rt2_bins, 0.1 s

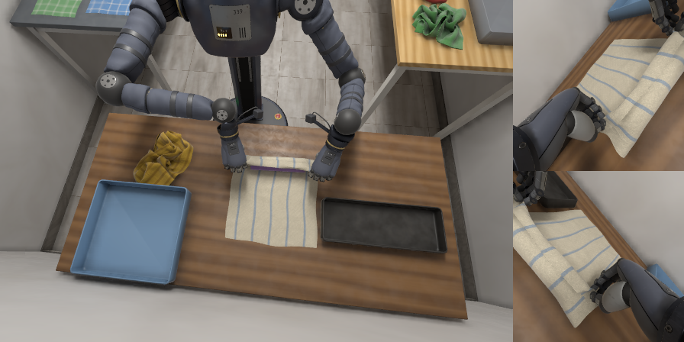R 518 34 66, -1 0 -100, 97 26 -1, 0, tips 17 38 123, 22 52 125, 5 49 126, -13 47 121, -28 49 110. L 540 294 66, -1 0 -100, -91 42 0, 0, tips 17 -41 122, 21 -55 124, 4 -46 125, -12 -47 122, -27 -49 109. Base. Camera 815 125 877, -32 -4 -95, -4 100 -3

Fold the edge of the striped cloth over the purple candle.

0 131 128 123 128 128 128 255 128 128 128 128 128 128 128 128 128 128 128 128 128 128 128 131 128 123 128 128 128 255 128 128 128 128 128 128 128 128 128 128 128 128 128 128 128 128 128 128
